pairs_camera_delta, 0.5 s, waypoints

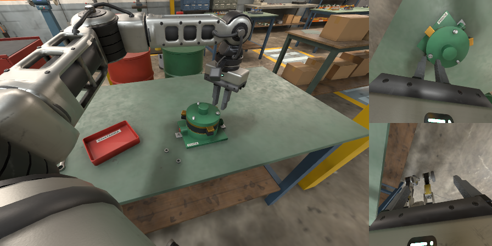R 347 118 174, 0 73 68, 83 38 -41, 110. L 114 -63 480, 0 73 68, -72 -48 51, 22. Base. Head 34 43. Camera 1272, 0 -73 -68

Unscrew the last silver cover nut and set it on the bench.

L: position x=+0 y=+25 z=+22 rotation rx=+0.0 ry=+0.0 rz=+0.0 | base forward=+0 left=+0 turn_left=+0.0
